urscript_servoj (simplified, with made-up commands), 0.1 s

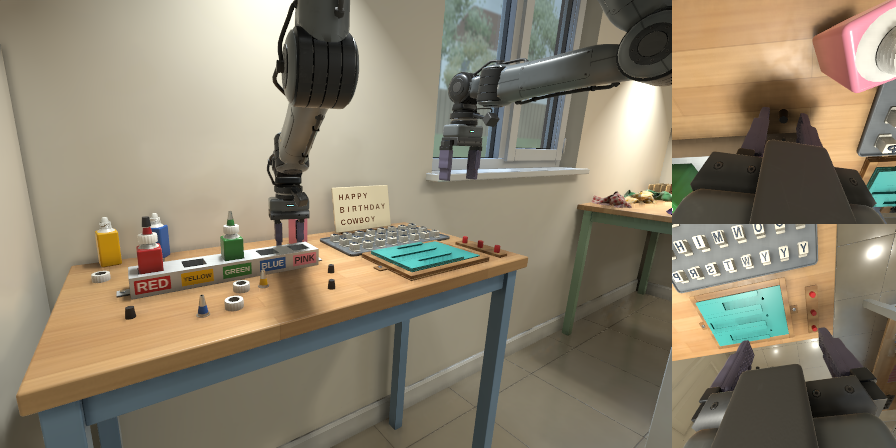R joints -38 -1 2 131 -2 -93 0, 219 -250 205, 0 0 -100, 0 -100 0, 94. L joints 1 0 -16 71 -2 -72 2, 401 144 24, 0 0 -100, -27 -96 0, 41. Torso joints 717. Base. Camera -357 476 269, 83 -51 -22, -52 -85 2
right: servoj([-0.6600, -0.0227, 0.0266, 2.2911, -0.0273, -1.6305, -0.0074])
right: rq_move(0)
left: servoj([0.0259, -0.0011, -0.2772, 1.2369, -0.0275, -1.2586, 0.0344])
left: rq_move(145)
set_torso([0.717])
set_base([0.000, 0.000, 0.0000])

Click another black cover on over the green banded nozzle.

left: servoj([0.0374, -0.0036, -0.2768, 1.1993, -0.0272, -1.2305, 0.0336])
left: rq_move(165)
